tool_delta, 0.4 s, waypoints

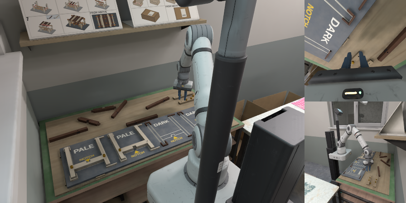R 182 672 1163, 4 99 12, -95 0 31, 24. Base. Camera 751, -1 51 86, 100 1 0

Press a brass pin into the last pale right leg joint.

R371452528500513500500 B500500500
